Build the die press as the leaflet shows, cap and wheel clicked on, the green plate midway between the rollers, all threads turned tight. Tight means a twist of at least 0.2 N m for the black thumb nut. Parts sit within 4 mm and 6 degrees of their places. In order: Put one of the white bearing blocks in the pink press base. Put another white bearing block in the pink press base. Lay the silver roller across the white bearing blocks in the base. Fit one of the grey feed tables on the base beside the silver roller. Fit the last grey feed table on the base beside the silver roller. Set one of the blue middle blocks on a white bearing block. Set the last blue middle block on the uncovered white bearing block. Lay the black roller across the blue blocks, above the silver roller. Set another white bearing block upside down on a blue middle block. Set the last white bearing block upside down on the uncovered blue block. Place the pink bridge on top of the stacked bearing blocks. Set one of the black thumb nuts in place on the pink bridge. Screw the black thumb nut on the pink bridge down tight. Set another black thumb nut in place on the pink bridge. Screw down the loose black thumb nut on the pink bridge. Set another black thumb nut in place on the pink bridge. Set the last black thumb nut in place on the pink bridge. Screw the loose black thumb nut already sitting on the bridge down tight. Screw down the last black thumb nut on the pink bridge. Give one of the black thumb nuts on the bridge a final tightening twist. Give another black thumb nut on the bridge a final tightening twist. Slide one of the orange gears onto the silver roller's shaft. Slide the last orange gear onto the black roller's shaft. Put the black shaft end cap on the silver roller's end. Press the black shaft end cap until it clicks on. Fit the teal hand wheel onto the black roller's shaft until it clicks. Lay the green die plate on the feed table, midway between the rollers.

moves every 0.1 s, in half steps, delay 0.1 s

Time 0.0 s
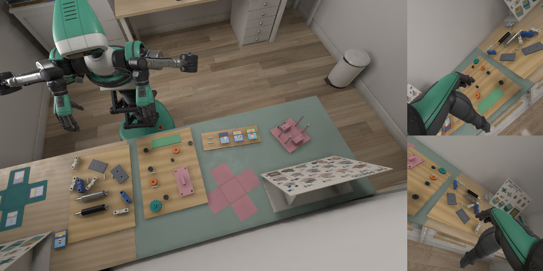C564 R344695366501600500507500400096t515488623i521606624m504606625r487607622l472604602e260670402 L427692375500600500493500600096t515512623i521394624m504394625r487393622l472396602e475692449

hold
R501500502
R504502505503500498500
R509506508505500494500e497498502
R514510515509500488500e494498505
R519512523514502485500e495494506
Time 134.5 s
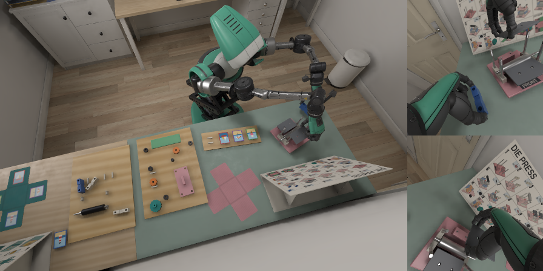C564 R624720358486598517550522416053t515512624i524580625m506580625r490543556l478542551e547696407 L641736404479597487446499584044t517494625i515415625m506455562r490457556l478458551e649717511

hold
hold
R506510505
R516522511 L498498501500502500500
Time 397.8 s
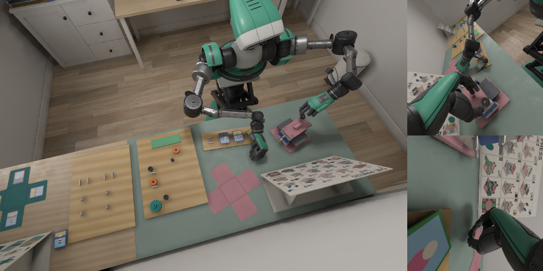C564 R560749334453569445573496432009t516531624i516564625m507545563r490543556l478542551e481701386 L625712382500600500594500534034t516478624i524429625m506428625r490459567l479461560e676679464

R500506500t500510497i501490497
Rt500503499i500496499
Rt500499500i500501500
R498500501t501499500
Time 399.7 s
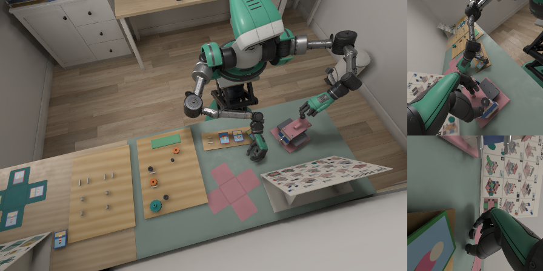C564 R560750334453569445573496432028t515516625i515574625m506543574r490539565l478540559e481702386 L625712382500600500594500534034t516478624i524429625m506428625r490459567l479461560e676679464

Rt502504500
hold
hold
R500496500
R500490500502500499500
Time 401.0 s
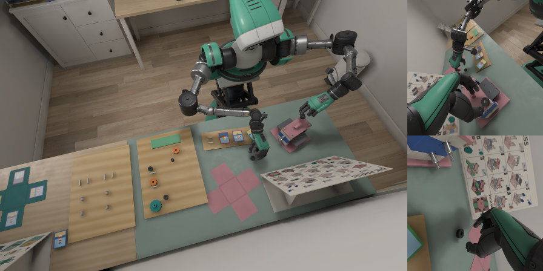C564 R560739334466587463569496428024t515520625i515574625m506543574r490540566l479539560e476699387 L625712382500600500594500534034t516478624i524429625m506428625r490459567l479461560e676679464

hold
hold
hold
Rt500499500i500502501m500500501
Rt500492501i501510502m499501512
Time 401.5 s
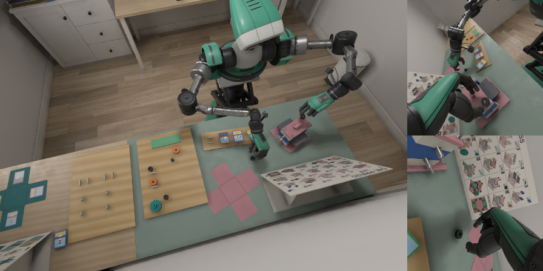C564 R560737334469589466569496428024t515519625i515574625m506543574r490540566l479539560e475698387 L625712382500600500594500534034t516478624i524429625m506428625r490459567l479461560e676679464

Rt500481501i502517502m498513534
Rt500473499i506525499m498544547
Rt500476497i506521497m499558537
Ri506514497m502545517
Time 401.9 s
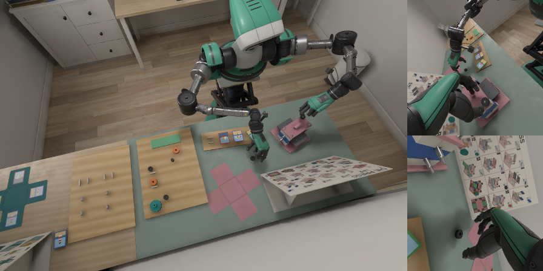C564 R560737334469589466569496428069t515498625i519596627m504568618r490540566l479539560e475698387 L625712382500600500594500534034t516478624i524429625m506428625r490459567l479461560e676679464

Rm502525502
Rm502510500
hold
hold
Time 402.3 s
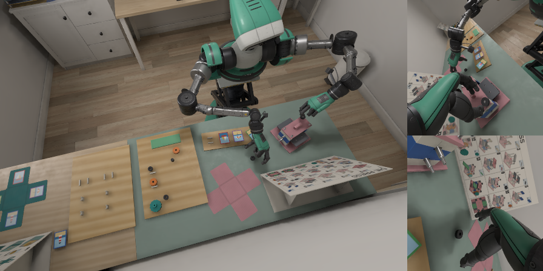C564 R560737334469589466569496428096t515488623i523606624m506605625r490540566l479539560e475698388 L625712382500600500594500534034t516478624i524429625m506428625r490459567l479461560e676679464

Rt500502501i500498501m500499500
R500498500503502498500t500512502i500491501m500494500
R500500500505502496500t500517502i500485501m500488500
R499500498507502492500m500488500
R498500497512502489500t500509500i501490500m500488500
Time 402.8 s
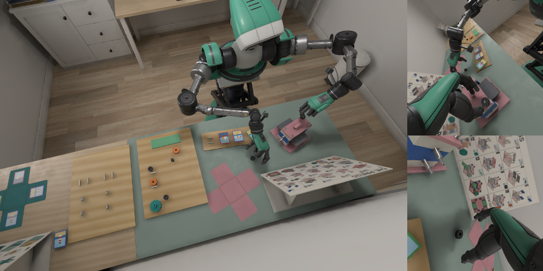C564 R560737334470590468568496427085t515498625i523596626m506600625r490540566l479539560e475698387 L625712382500600500594500534034t516478624i524429625m506428625r490459567l479461560e676679464

R498500497513502488500t500509499i500488500m500488500
R498500497514502485500t500511499i500488500m500488500
R497502500514504485500t500511500i500489500m500488500
R497500500515504486500t500509500i500495500m500489500
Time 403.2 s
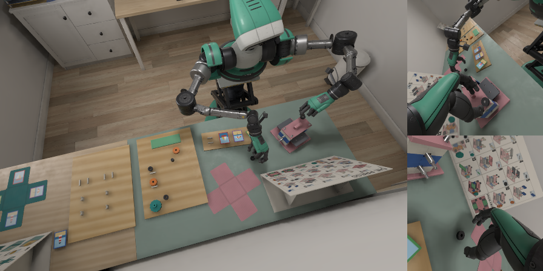C564 R560738333478595476567497426057t515511624i523581626m506584625r490540566l479539560e473699388 L625712382500600500594500534034t516478624i524429625m506428625r490459567l479461560e676679464

R498500497515504486500t500503500i500495500m500495500
R498500497512504486500t500502500m500496500
R498502497512502486500i500498500
R498502497515502486500t500506499i500497499m500496499r500500498l500500499
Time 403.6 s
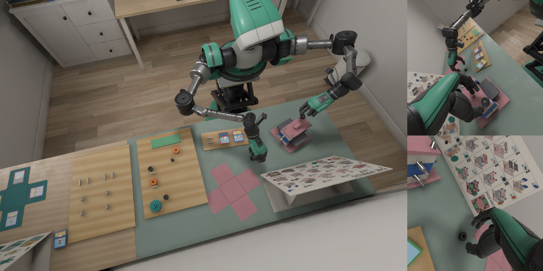C564 R560738333488598487564498424041t515518624i523575626m506575625r490540566l479539560e471701389 L625712382500600500594500534034t516478624i524429625m506428625r490459567l479461560e676679464

R498502497515504486500t500501500i500499500m500499500r499500500l500501500
R499502498512502486500t500501500l500501500
R499500498508502491500m500501500r500500501l500500501
R499500498505502494500m500501500
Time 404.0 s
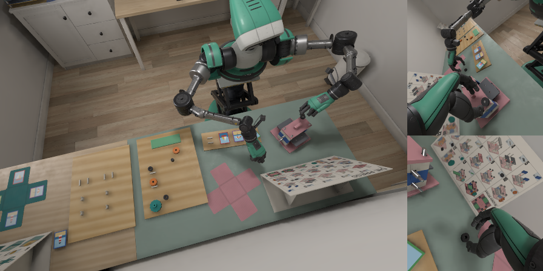C564 R560739333498600497563499422037t515521624i523573625m506572625r490540566l479540559e469702390 L625712382500600500594500534034t516478624i524429625m506428625r490459567l479461560e676679464

R500500500
hold
hold
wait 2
R498512501501498502500
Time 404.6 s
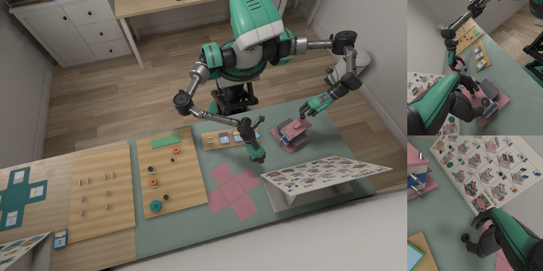C564 R560739333500600500562499422038t515521624i524573626m506573625r490540566l479539560e469703390 L625712382500600500594500534034t516478624i524429625m506428625r490459567l479461560e676679464

R498524501501496502500
R498536501500496500500e495508504
R497540500500496500500
R498532501500496500500
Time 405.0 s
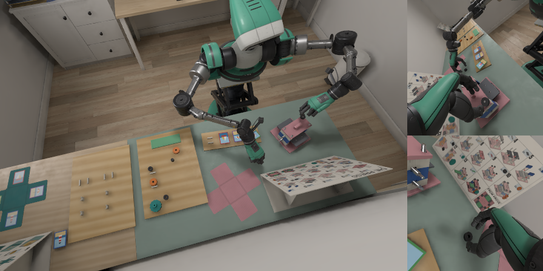C564 R560744333500600500564500423038t515521624i524573626m506573625r490540566l479539560e469704390 L625712382500600500594500534034t516478624i524429625m506428625r490459567l479461560e676679464

R498520501t500503500i500497500m500497500
R498510501t500505500i500495500m500495500
R500504500i500495500m500495500
Rt500504500i500494500m500495500
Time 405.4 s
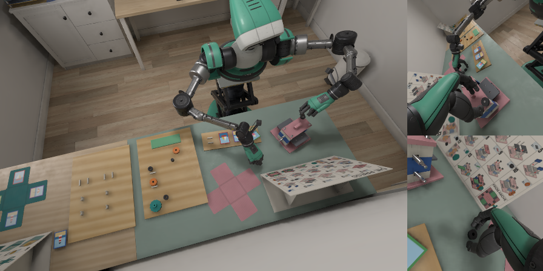C564 R559749333500600500565500424033t515523624i524571626m506571625r490540566l479539560e468706391 L625712382500600500594500534034t516478624i524429625m506428625r490459567l479461560e676679464

R500500500t500504500i500495500m500495500
Rt500504500i500494500m500495500
Rt500504500i500494500m500495500
Rt500499500i500494500m500495500
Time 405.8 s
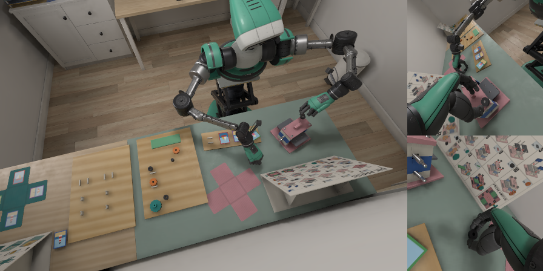C564 R559749333500600500565500424022t515528624i524564626m506565625r490540566l479539560e468706391 L625712382500600500594500534034t516478624i524429625m506428625r490459567l479461560e676679464

Rt500505499i500497499m500498499r500500499l500500499
Rt501516495i499494497m500495497r500500497l500500497
Rt503527491i498491496m499492495l501500497
Rt503526491i498489496m499490496r500500497
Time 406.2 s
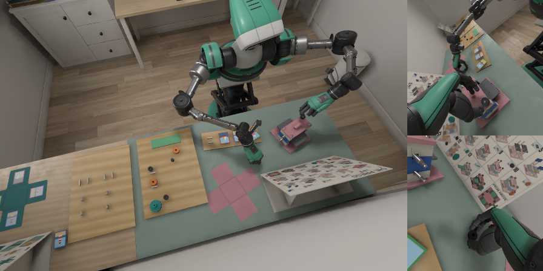C564 R559749333500600500565500424019t515528624i524561625m506562625r490540565l478539559e468706391 L625712382500600500594500534034t516478624i524429625m506428625r490459567l479461560e676679464

Ri498488496m499488495r500500497l501501497
Ri498487496r500500497 L502500499
R500492500r500500497 L510502490
R500484500r500500497l500500498 L520504480
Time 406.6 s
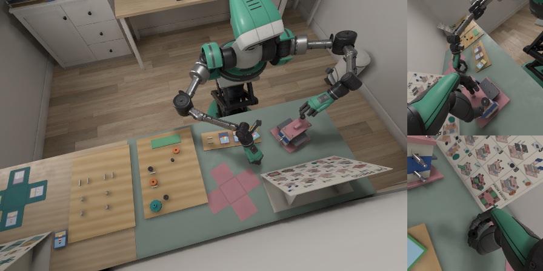C564 R559749333500600500565500424016t516531624i524561625m505562625r490540561l479540555e468706391 L625712382500600500594500534034t516478624i524429625m506428625r490459567l479461560e676679464

R500468500 L537510465
R501454502500498500500r500501497l500500498 L553514454
R505442504500494500500 L558516447
R510436507500486500500 L555514447
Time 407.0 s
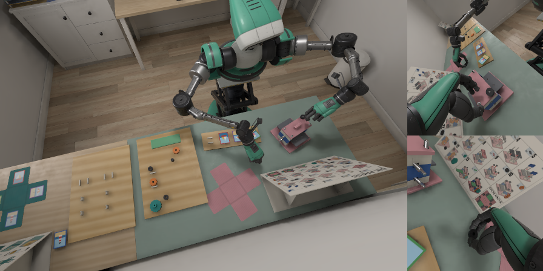C564 R559743333500600500566500425016t516531624i524561625m505562625r491540558l479540553e468704391 L633714375500600500594500534034t516478624i524429625m506428625r490459567l479461560e675679459

R515436514500476500500t502523491r499501499l500501499 L543510458
R520440517500470500500e514476492 L528506474
R524442519500466500500e518476491 L513504488e492494489
R525444521500464500500t501523492i497487495r500501499l500501499
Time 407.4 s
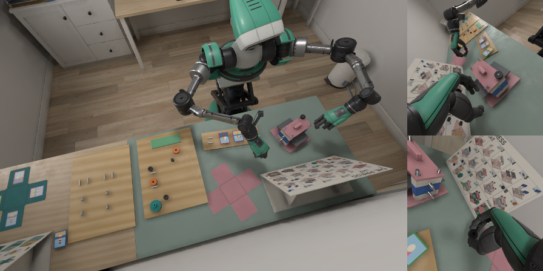C564 R563730336500600500577500436016t516531624i524561626m505562625r490541557l478541552e471700389 L643716366499600500594501534034t516478624i524429625m506428625r490459567l479461560e672680452

R524446522502464499500
R523450521502464499500
R524460519500464500500
R525472521500464500500
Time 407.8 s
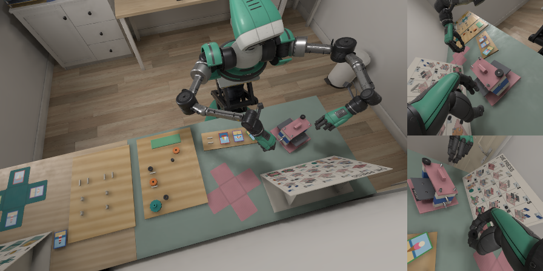C564 R568719340500600500591500459016t515530624i524561625m505562625r490542556l478542551e476696387 L643717365500600500594500534034t516478624i524429625m506428625r490459567l479461560e672679452

R525486521500464500500
R524494519500464500500
R524498519500464500500
R525500521500464500500
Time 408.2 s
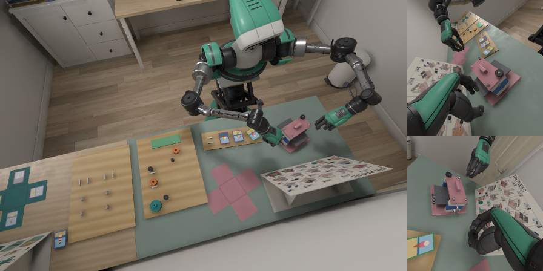C564 R573715344500600500599500485016t515530624i523561625m505562625r490542556l478542551e482696385 L643717365500600500594500534034t516478624i524429625m506428625r490459567l479461560e672679452

R525500521500464500500e532496493
R524500519500464500500
R524498519500464500500
R524500522501464502500
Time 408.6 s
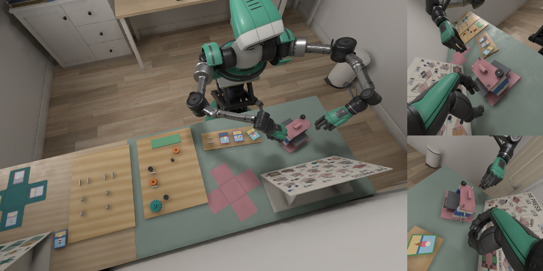C564 R579715349500600499599500512016t515530624i523561625m505562625r490542556l478542551e489696384 L643716365500600500594500534034t516478624i524429625m506428625r490459567l479461560e672679452

R524500522500464500500
R524500519500464500500
R524498519500464500500
R525498521500464500500
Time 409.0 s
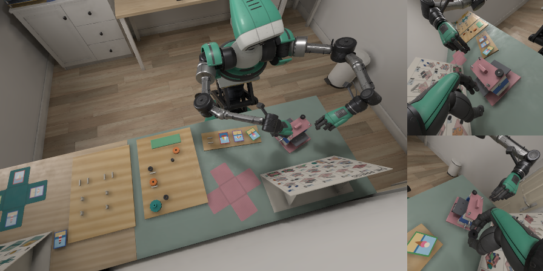C564 R583715353500600499593500536016t515530624i523561625m505562625r490542556l478542551e498696383 L643717365500600500594500534034t516478624i524429625m506428625r490459567l479461560e672679452

R524498522500464500500
R524498522500464500500
R524500519500464500500
R524500519500464500500
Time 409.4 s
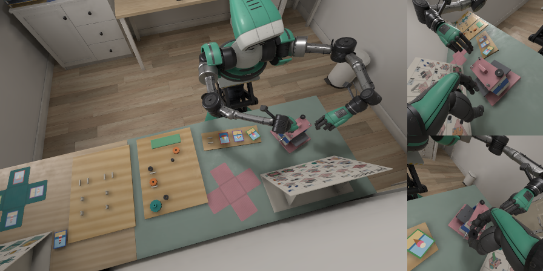C564 R589715358500600500578500562016t515530624i523561625m505562625r490542556l478542551e509695383 L643717365500600500594500534034t516478624i524429625m506428625r490459567l479461560e672679452

R524498519500464500500
R525498521498464501500
R524500522498464501500e556476516
R523502521500466503500e553472521 L501498502
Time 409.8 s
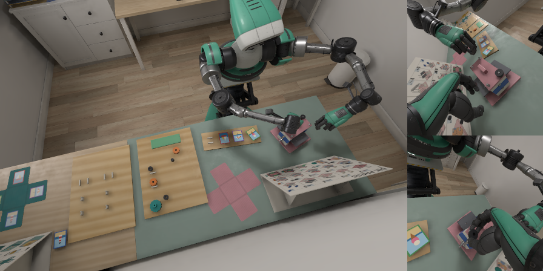C564 R595715362500600500558500581016t515530624i523561625m505562625r490542556l478542551e521693386 L643717365500600500594500534034t516478624i524429625m506428625r490459567l479461560e672679452

R518506514500472500500e543478518
R514510512500478500500e534486515
R508510507500488500500e516492508
R502510503500496500500e504498502
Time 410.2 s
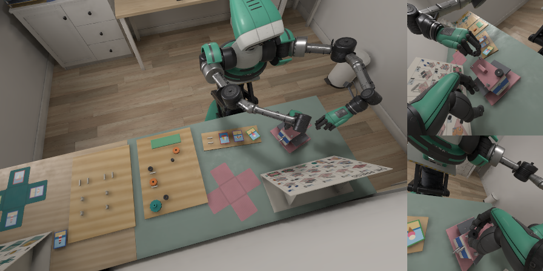C564 R599716365500600500539500592016t515530624i523561625m505562625r490542556l478542551e530688390 L643716366500600500594500534034t516478624i524429625m506428625r490459567l479461560e672679452

R500506500e502500499
R500502500e500498500
hold
hold
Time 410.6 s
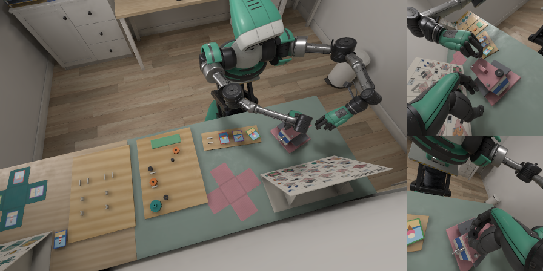C564 R599718365500600500537500593016t515530624i523561625m505562625r490542556l478542551e531688390 L643716366500600500594500534034t516478624i524429625m506428625r490459567l479461560e672679452

hold
R497500500
R497502500
R497506500502498499500
R496508498e496496498
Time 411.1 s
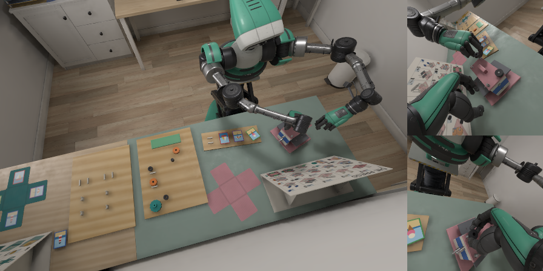C564 R599718365500600500537500593016t515530624i523561625m505562625r490542556l478542551e530688390 L643716366500600500594500534034t516478624i524429625m506428625r490459567l479461560e672679452

R499508498e497492500
R499506498e497496500
R501506502e497498500
R501508502e497498500
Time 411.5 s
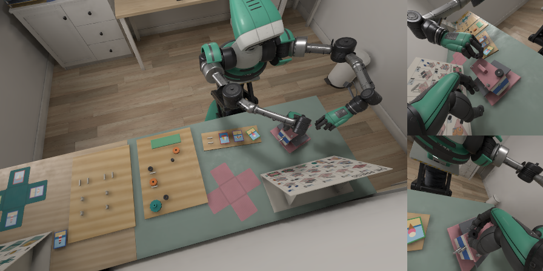C564 R599720365500600500536500593016t515530624i523561625m505562625r490542556l478542551e530687390 L643716365500600500594500534034t516478624i524429625m506428625r490459567l479461560e672679452

R500508500
R500508500
R498510501
R498506501
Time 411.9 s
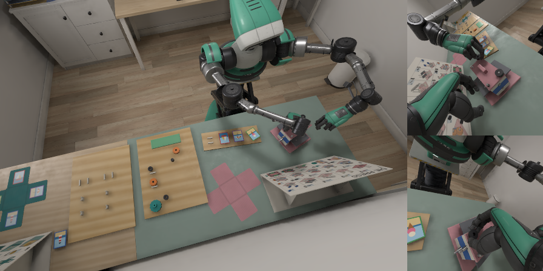C564 R599722365500600500536499593016t515530624i523561625m505562625r490542556l478542551e529687390 L643716366500600500594500534034t516478624i524429625m506428625r490459567l479461560e672680452

R500502500
hold
hold
hold
Ri498487495m501489496r500501500
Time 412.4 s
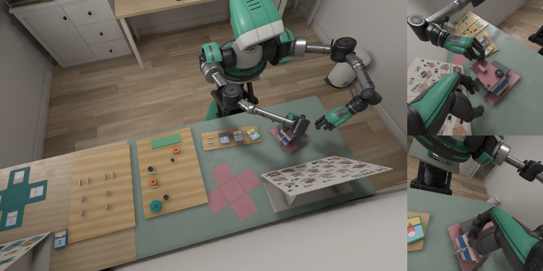C564 R599723365501600500537499593016t515530624i523561625m505562625r490542556l478542551e529688389 L643716366500600500594500534034t516478624i524429625m506428625r490459567l479461560e672680452

hold
hold
R497500500500516500500t504535484i497481492m499484492
R497498500500534500500t503531487i497484493m499486493
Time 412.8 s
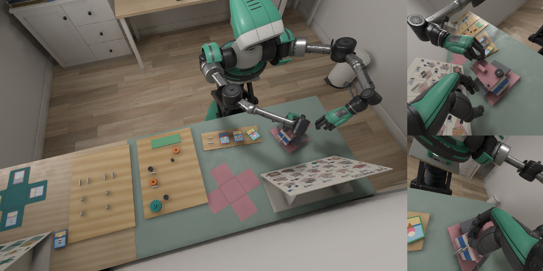C564 R599722365500600500538500593016t515530624i524560625m506562625r490543556l478542551e529688389 L643716366500600500594500534034t516478624i524429625m506428625r490459567l479461560e672680452

R497498500500552500500t501511497i498495498m500495498 L497500500502500499500
R498498501498568501500t501499500i499501500m501500500e410496479
R498500501498588501500 L500498500
R497500500500604500500e392476493
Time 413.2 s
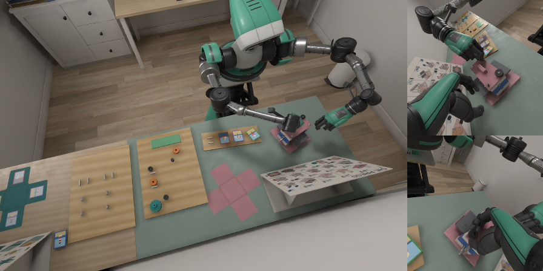C564 R599722365499600499573501569019t513529624i524562625m506564625r490543556l478542551e515688385 L643717365500600500594500534034t516478624i524429625m506428625r490459567l479461560e672679452

R499500498500610497500
R499500498499608498500t502502500i499499500m500499500r500497510l501497509e426440515
R499500498499602498500t502507499i499496499m499496499r500497509l501497508e453420525 Le500502500
R499500498499598498500t502513497i498493498m499493497r500499504l501499504
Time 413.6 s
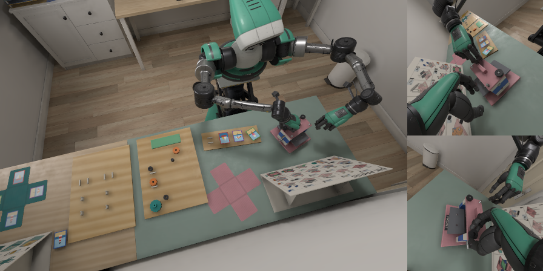C564 R599722365499600500600501497020t514529624i524563626m507565626r490541561l479540555e496680385 L643716366500600500594500534034t516478624i524429625m506428625r490459567l479461560e672679452

R497500500499596498500t502516495i498491497m499491496r500500497l500500498e505412536
R497500500499596498500t501514496m500492497r500500497l501500497
R498500497500600500500t500511497r500500497l501500498
R498498497500606500500r500500497l501501498e573436541
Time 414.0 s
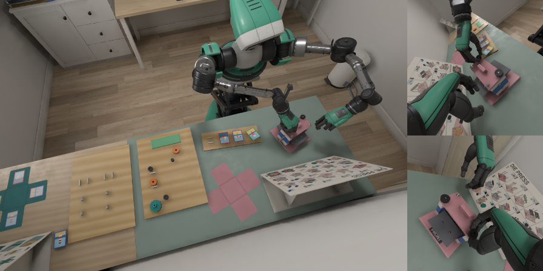C564 R600722366500600500574500432017t515531624i524563625m506564625r490540561l479539555e496662392 L643716366500600500594500534034t516478624i524429625m506428625r490459567l479461560e672679451

R496498495498610501500i499492498m500494498l500500498
R496498495498612501500t499511497i499493498r500501497l500500498
R496498495498614501500t499510497i499494498m500496498l500500498
R496498495498614501500t498509498i498495499m500497499e596536506
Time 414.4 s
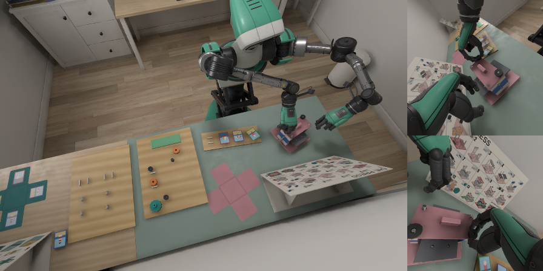C564 R600722365501600500502500400018t515530624i525562625m506563625r490541558l479540553e513653400 L643716366500600500594500534034t516478624i524429625m506428625r490459567l479461560e672679452

R498498497500612500500r499501499l500501499e587574483
R498498497500612500500i499497499m500499500e583598478
R497498500501600502500t501507498i500498499e577594490
R496500501501562502500t503502500i501500500m500499500r501500500
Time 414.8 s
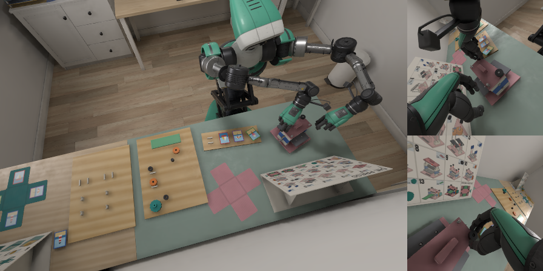C564 R600722365501600500428500430019t510528624i523560625m506562625r490542557l478541552e532665399 L643716365500600500594500534034t516478624i524429625m506428625r490459567l479461560e672679452

R496500501501524502500t503500500i500502500m500500499l500499500
R496498501500504500500t503499500i500503500m500502499
R498500501502498499500t502499500i500503500m500503500
R500504500502500499500t501499499i500503500m500504500
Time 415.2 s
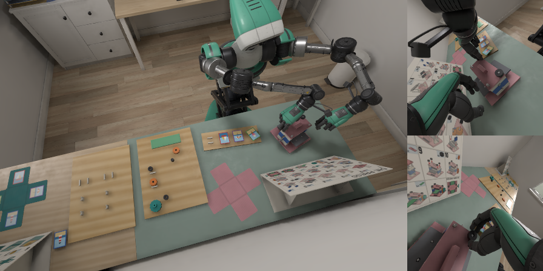C564 R599722365500600499417500445023t512525625i524563625m506563624r491542557l478540552e538672399 L643716366500600500594500534034t516478624i524429625m506428625r490459567l479461560e672679451

R500506500t501498499i500503500
R500506500500502500500m500502500
R500504500
Rt501501500i500502500r500499502l500500502
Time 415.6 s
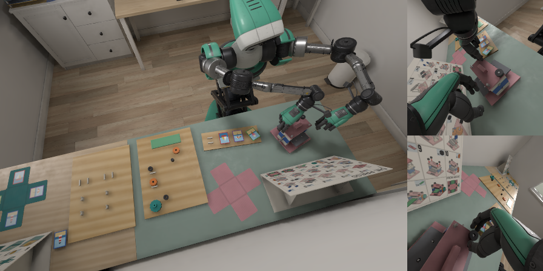C564 R599723365500600500416500445028t513523624i524566625m506567624r491542557l478540552e538673398 L643716365500600500594500534034t516478624i524429625m506428625r490459567l479461560e672679451

Rm500501501r499499506l501499503
Rt501502501l500501504
Ri500501500l501500505
Rm500501500r500500502
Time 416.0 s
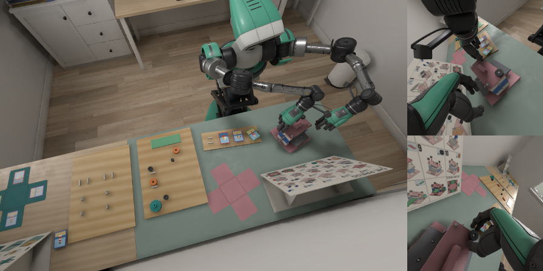C564 R599723365500600500416500445029t514524624i524568625m506568625r490540562l478540555e538673398 L643716365500600500594500534034t516478624i524429625m506428625r490459567l479461560e672679451

Rt501501500r500500502
hold
hold
R501498502500484500500e488502491
R502494503501466502500e477506482
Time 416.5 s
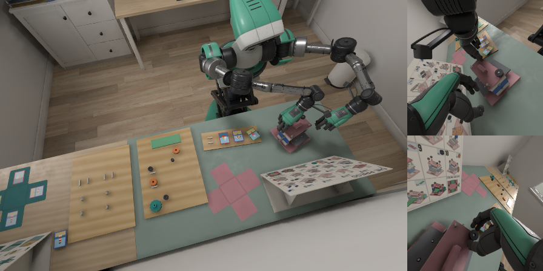C564 R599723365500600500417500444029t515525625i524568625m506569625r490540564l479539558e538673398 L643716366500600500594500534034t516478624i524429625m506428625r490459567l479461560e672679451

R501494504500448500500
R500498503500432500500r500500501l500500501
R498498501500412500500
R500500500503396500500r500500501e405484473
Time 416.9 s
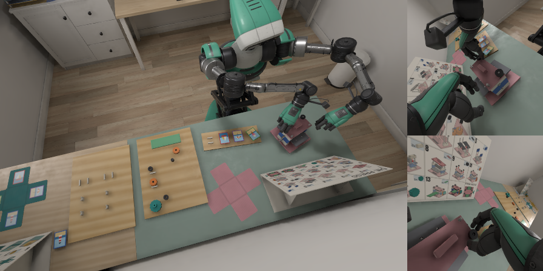C564 R600723365500600500449500414028t515525625i524568625m506569625r490540565l479539559e530672394 L643716365500600500594500534034t516478624i524429625m506428625r490459567l479461560e672679451

R498500501503390500500r500500501
R498500501502390499500
R498500501502388499500e403522480
R498500501502388499500
